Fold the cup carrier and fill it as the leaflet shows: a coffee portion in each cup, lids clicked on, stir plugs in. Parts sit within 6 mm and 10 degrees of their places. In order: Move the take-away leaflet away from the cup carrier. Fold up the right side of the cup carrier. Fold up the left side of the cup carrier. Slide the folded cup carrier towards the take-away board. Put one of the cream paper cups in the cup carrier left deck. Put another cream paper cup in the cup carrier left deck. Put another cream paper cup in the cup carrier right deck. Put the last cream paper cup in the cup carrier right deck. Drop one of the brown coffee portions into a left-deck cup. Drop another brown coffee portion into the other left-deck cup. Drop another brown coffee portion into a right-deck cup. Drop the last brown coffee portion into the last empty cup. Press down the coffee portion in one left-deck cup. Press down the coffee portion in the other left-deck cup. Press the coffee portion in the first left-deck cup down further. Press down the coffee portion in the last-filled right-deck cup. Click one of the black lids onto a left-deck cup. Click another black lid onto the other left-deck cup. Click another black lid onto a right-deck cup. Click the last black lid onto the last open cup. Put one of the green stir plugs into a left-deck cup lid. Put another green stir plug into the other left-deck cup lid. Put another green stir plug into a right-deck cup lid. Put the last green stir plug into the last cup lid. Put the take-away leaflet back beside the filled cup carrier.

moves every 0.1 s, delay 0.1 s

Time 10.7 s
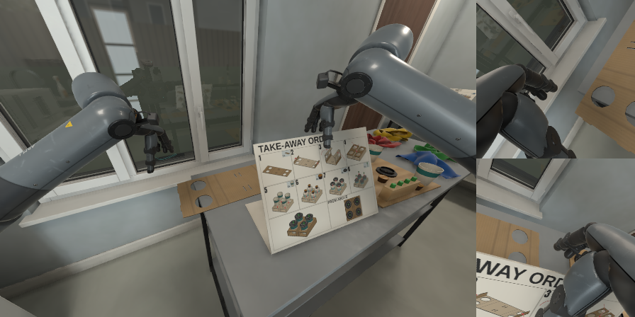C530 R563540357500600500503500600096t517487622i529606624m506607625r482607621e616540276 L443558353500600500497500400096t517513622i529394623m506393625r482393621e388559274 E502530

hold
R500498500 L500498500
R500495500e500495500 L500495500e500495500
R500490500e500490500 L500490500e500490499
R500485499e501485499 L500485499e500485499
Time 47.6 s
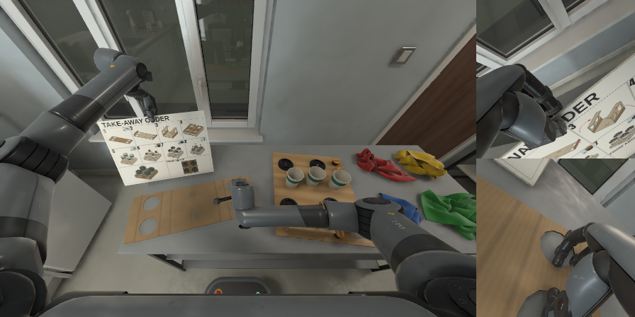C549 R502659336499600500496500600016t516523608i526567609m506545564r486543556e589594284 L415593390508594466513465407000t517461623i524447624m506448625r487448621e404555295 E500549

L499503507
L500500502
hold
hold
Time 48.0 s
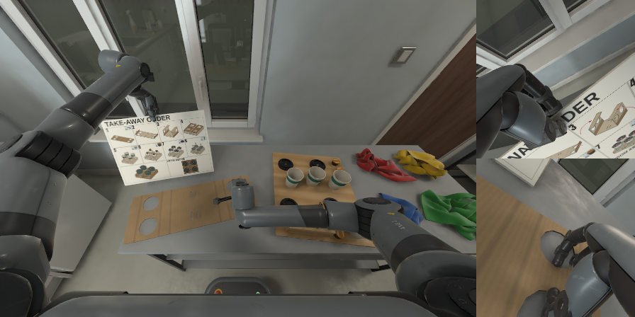C549 R502659336499600500496500600016t516523608i526567609m506545564r486543556e589594284 L414595393508594466513465407000t517461623i524447624m506447625r487448621e408554297 E500549

Lt502486495i499509497m500504498
Lt501495498i500503499m500501499r500501500
L500498500t500501500i500499500m500499500r500499500
L500497501t500501500m500499500r500499500
Rt505516493 L499490505t500502500i500498500m500498500r500498500
L498482510t500502500m500498500r500497500
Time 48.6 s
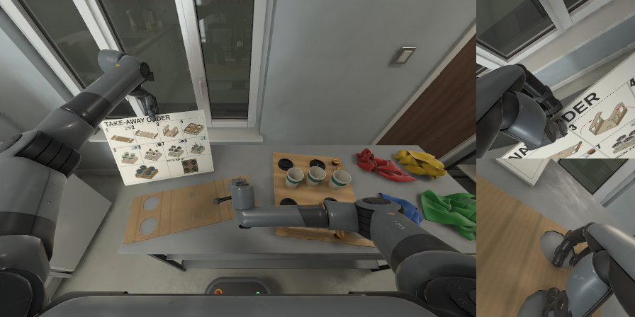C549 R502659336499600500496500600016t516523608i526567609m506545564r486543556e589594284 L414594394508594467513466407001t517463623i524445625m506446625r487446621e408554298 E500549

L498478512t500505500i501494500m500493500r499493500
L499480511501500501500t500510500i501486500m500488500r499490500
L500489506t500515500i502484499m500485499r499486500
L499497502t500514500i501487499m500487499r499490500
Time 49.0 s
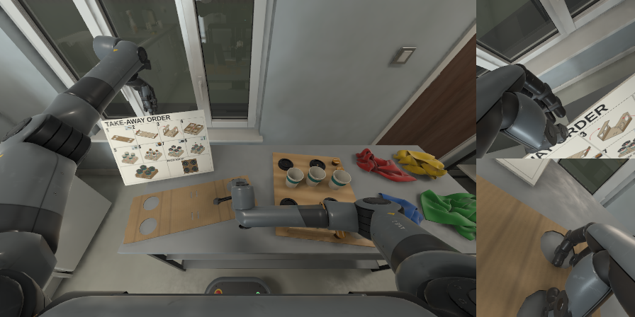C549 R502659336499600500496500600016t517523608i526568609m506545564r486543556e589594284 L413586398508594467513466407014t517468623i525438625m506438625r486439621e416548303 E500549

Lt500508500i501493500m500492500r499490500
hold
hold
Lt512495501i501491500m500496501r500498500
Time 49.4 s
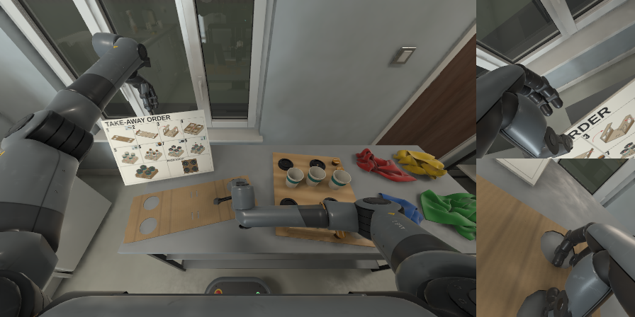C549 R502659336499600500496500600016t517523608i526568609m506545564r486543556e589594285 L413585399508594467513467407039t517481623i526425625m506426625r485426621e417547303 E500549

Lt539476494i503473498m500483502r499489501
Lt551455479i505451486m500449496r497467499
Lt538440463i506447475m500433481r495449489
Lt502438457i504466479m500446476r495450479
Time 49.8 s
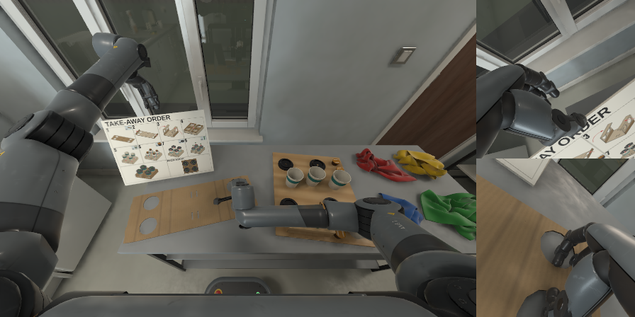C549 R502659336499600500496500600016t517523608i526568609m506545564r486543556e589594285 L413585399507594467513467407044t556460618i529396622m506402628r484411623e417547303 E500549

Lr497470482
Lt488482488i501495495m500492492r499487490
Lt494497500i499506506m500504503r500497498
Lt497512508i496535523m500540521r502519512
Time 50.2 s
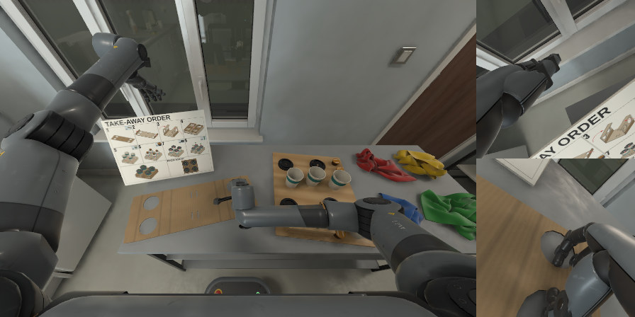C549 R502659336499600500496500600016t517523608i526568609m506545564r486543556e589594285 L413585399508594467513467407028t561400576i533361601m506349604r479362603e417547303 E500549

Lt490526512i493568527m500587509r506564515
Lt480539509i493573515m500594472r508591483
Lt468545498i495556500m500560451r505572451
Lt475531495r502532456
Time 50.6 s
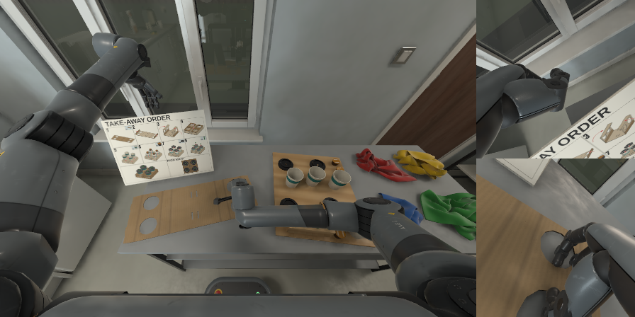C549 R502659336499600500496500600016t517523608i526568609m506545564r486543556e589594285 L413585399507594467513467407000t546430588i525434628m506448600r486445604e417547303 E500549

Lt485517494m500503486
Lt492505496i500504499m500501496r500501493
L501500499t497502498r500500495
L503500493502503498500t498501499i500503499
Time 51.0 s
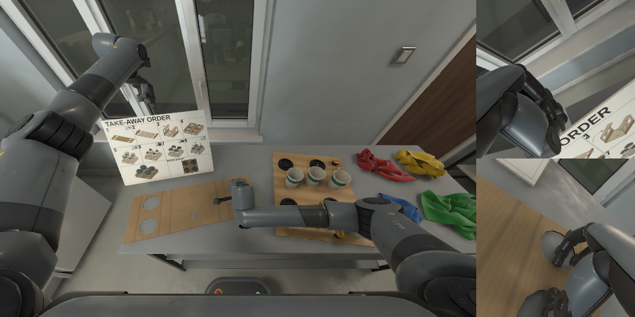C549 R502659336499600500496500600016t517523608i526568609m506545564r486543556e589594285 L413585399507594467513467407000t525454582i524451624m506456576r487460570e417547303 E500549

L505499486505508496500i500502500
L507498478508511494500e457514468
L510497472510513493500
L511496470510514493500i500501500
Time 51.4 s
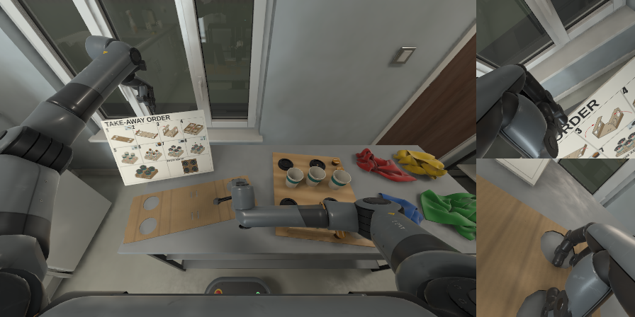C549 R502659336499600500496500600016t517523608i526568609m506545564r486543556e589594284 L415585393509596474502473404000t523456581i524452624m506456575r487460567e404552295 E500549

L511496470509515493500
L512497470509515493500
L512497471510514492500
L511497471510514492500
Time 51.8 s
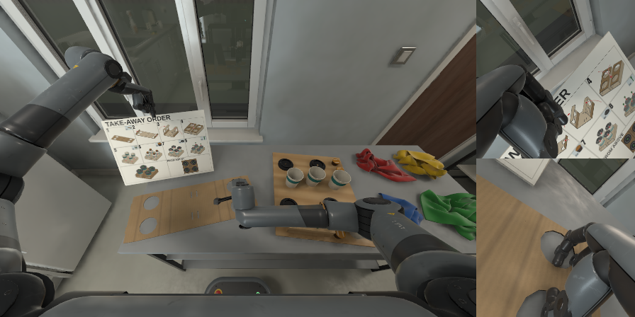C549 R502659336499600500496500600016t517523608i526568609m506545564r486543556e589594284 L420583381513598486479489403000t523456581i523453624m506456575r487460567e390556279 E500549

L510498471510515493500
L511498471510515493500
L511498471509515492500
L510498471509515492500e489498468
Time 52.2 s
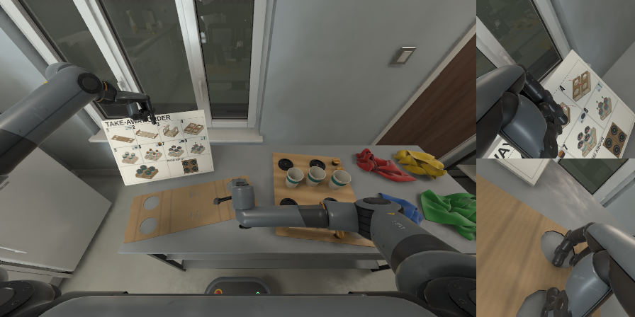C549 R502659336499600500496500600016t517523608i526568609m506545564r486543556e589594285 L425582368522598498458508409000t523456581i523453624m506456575r487460567e382557263 E500549

L510497471510515493500e491501469
L511497471510515493500
L511498471509515493500
Rt506516493 L510498472509515492500
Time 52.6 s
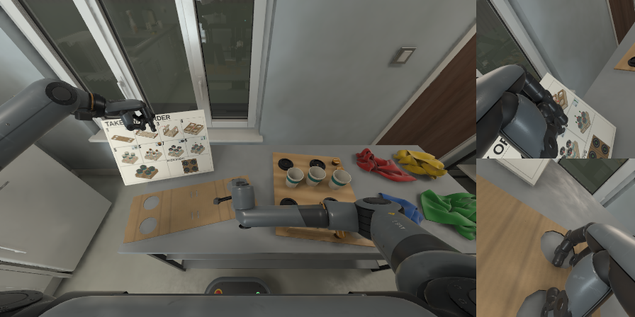C549 R502659336499600500496500600016t517523608i526568609m506545564r486543556e589593285 L430581356532594507441526423000t523456581i523453624m506456575r487460567e378558250 E500549

L510499472510515492500
L510498472510515493500
L510498472509514493500
L510498472509515493500
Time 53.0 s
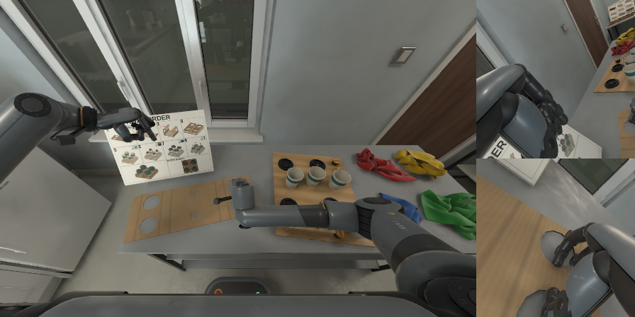C549 R502659336499600500495500600016t517523608i526568609m506545564r486543556e589593285 L436579342545588514429545446000t523456581i523453624m506456575r487460567e379571239 E500549

L510499472510515493500
L510505472510515493500
L510513472509515493500e512524487
L508529478507512494500e513523486
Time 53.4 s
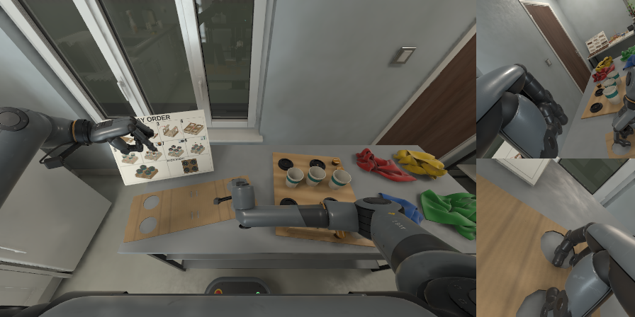C549 R502659336499600500495500600016t517523608i526568609m506545564r486543556e589593285 L441580329557581516425559470000t523456581i523453624m506456575r487460567e384582233 E500549

L506545485505508496500e514522487
L503553493503505498500e513520490
L501554498e511516494
L500554499e510514496
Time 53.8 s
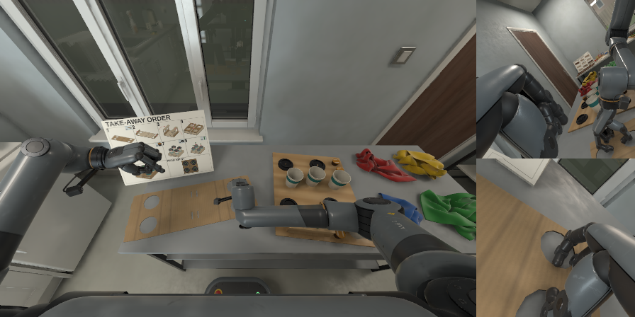C549 R502659336499600500495500600016t517523608i526568609m506545564r486543556e589594285 L443597324562577515425564482000t523456581i523453624m506456575r487460567e388590229 E500549

L500554500e511514498
L500554500e512514500
L500553500e512513502
L499554500e512513504
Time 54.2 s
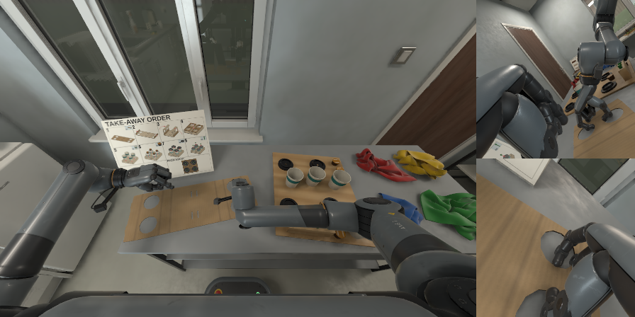C549 R502659336499600500496500600016t517523608i526568609m506545564r486543556e589594285 L443621324563576515426564482000t523456581i523453624m506456575r487460567e394596228 E500549

L499553500e512514507
L500548500e512512508
L500542500e511510509
L500532500
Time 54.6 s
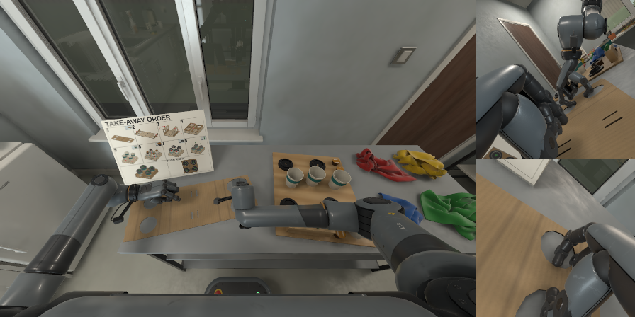C549 R502659336499600500496500600016t517523608i526568609m506545564r486543556e589594285 L443644324563576515426564482000t523456581i523453624m506456575r487460567e399602231 E500549

L500522500
L500512500
hold
hold
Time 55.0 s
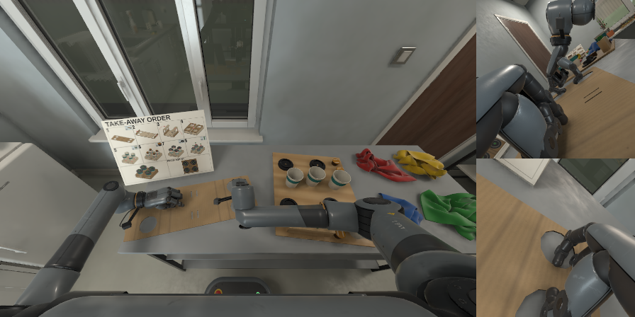C549 R502659336499600500496500600016t517523608i526568609m506545564r486543556e589594285 L443655324562577515425564482000t523456581i523453624m506456575r487460567e402605233 E500549

hold
hold
L500502500
L500505500
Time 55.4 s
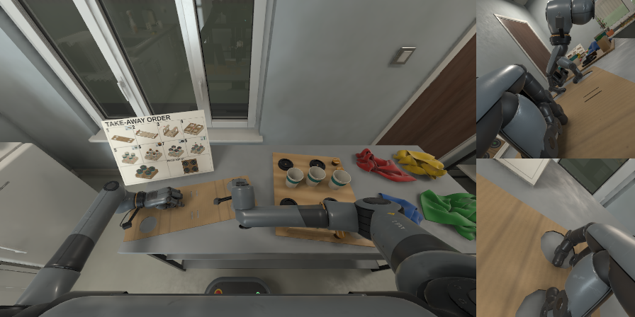C549 R502659336499600500496500600016t517523608i526568609m506545564r486543556e589594285 L443655324562577515425564482000t523456581i523453624m506456575r487460567e402605233 E500549

L500507500
L500508500
L500508500499500500500
L501509500
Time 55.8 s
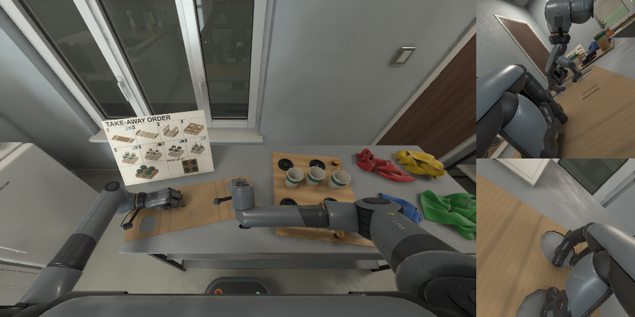C549 R502659336499600500496500600016t518523608i526568610m506545564r486543556e589594285 L443656324563576515426564482000t523456581i524451625m506456575r487460567e403605235 E500549

L501509500
hold
hold
R498496500500500495500
R497490500501499491500e489495511 L502510500i500504499
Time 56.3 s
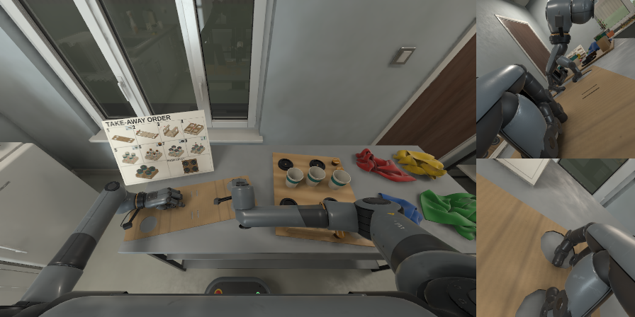C549 R502659336500600500496500600016t518523608i526568610m506545564r486543556e588594286 L442656324563576515426565482000t523456581i524449625m506456575r487460567e403606235 E500549

R494485500502499488500e484494515 L501511500i500505498
R492482500502499486500e479495516 Li499506498
R490481500503499485500e474495515 Li499507498
R488481499503500484500e471495515
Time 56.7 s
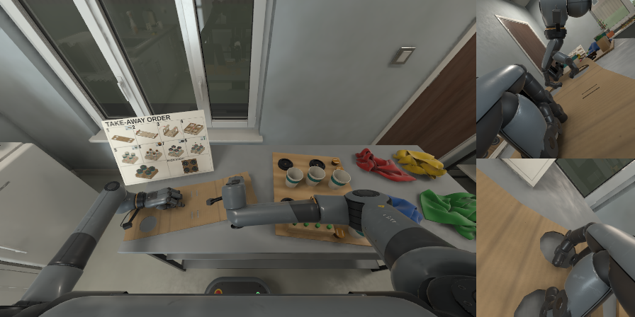C549 R501654336517599503495498600016t518523608i526568610m506545564r486543556e582592291 L442656324563576515426565482000t523456581i524450625m506456575r487460567e403606235 E500549

R486481499503500484500 Li499508497
R484482499503499484500 Li499508497
R482484498503499484500
R482487498503500485500 Li499510496
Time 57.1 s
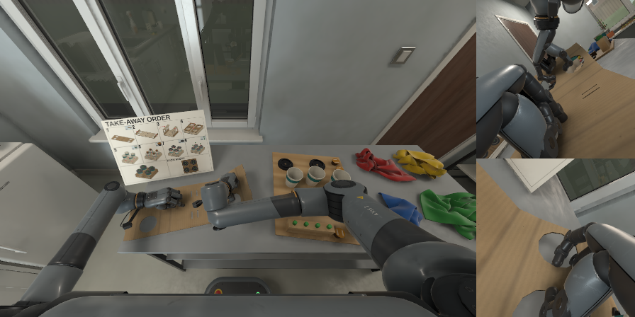C549 R497646335540591508494494600016t518523608i526568610m506545564r486543556e569590296 L442656325563576515426565482000t523456581i524450625m506456575r487460567e403606235 E500549

R484490499502500489500 Li499510496
R488494500501500493500 Li499511496
R496499501500499499500
R504505503498499506500 Li499512495
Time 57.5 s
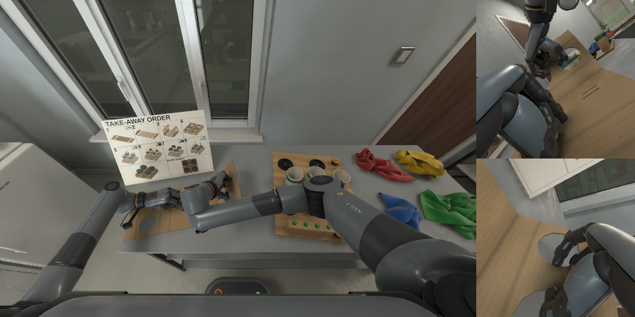C549 R493641334555583511493491599016t518523608i526568610m506545564r486543556e557588298 L442656325563576515426565482000t523456581i524450625m506456575r487460567e403606236 E500549

R509509504497500511500 Li499511496
R512512504497500514500
R511513504497500515500e531502494 Li499510496
R509514504497500513500 Li499511495
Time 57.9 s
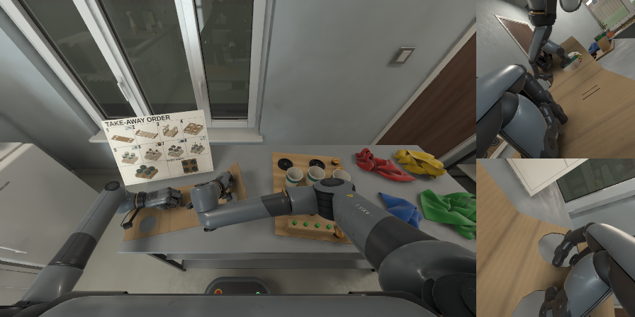C549 R497645335540591509493493600016t519523608i526568610m506545564r486543556e570590296 L442656325563576515426565482000t523456581i524451624m506456575r487460567e402606236 E500549

R507513503497500510500
R504509503498500508500 Li499512495
R502506502
Li499513495
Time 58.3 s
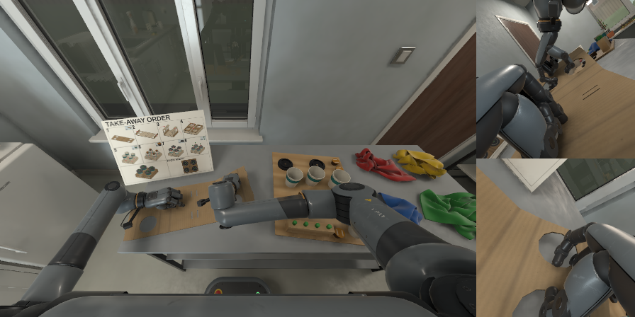C549 R499649336526596506494496600016t519523608i526568610m506545564r486543556e577591293 L442656325563576515426565482000t523456581i524451624m506456575r487460567e402606236 E500549

hold
Li499513494
Rt503512496i499488494
Rt501504499i500496498 Li499514494
Rt500499500i500501500
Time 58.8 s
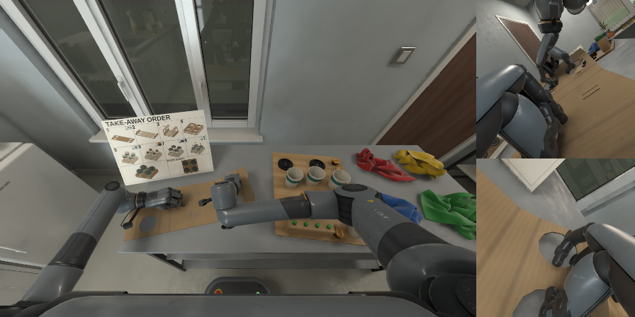C549 R500649336526596506494496600016t519523608i526568610m506545564r486543556e577591293 L443656325563576515426565482000t523456581i524451624m506456575r487460567e403606236 E500549

Rt500498500
Rt500497500i500502500 Li499514494
Rt500497500i500503500
Rt500493500i501508499m500499505r500498504 Li499514494
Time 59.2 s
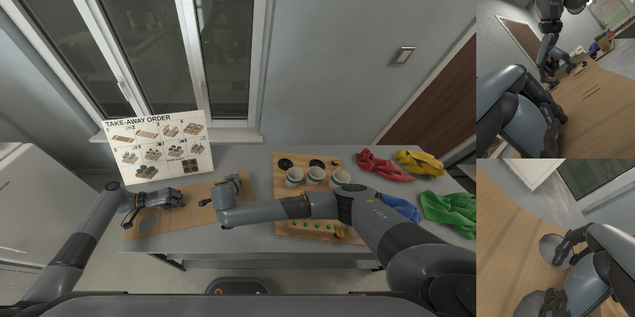C549 R500649336527596506494496600019t519521608i526570610m506545564r486543556e577591293 L443656325563576515426565482000t523456581i524452624m506456575r487460567e403606236 E500549

Rt499495500m500498507r500499505
Rm500499507r500499505
Rm500500506r500499506 Li499515493
R499499502499500500500m500501504r500499505
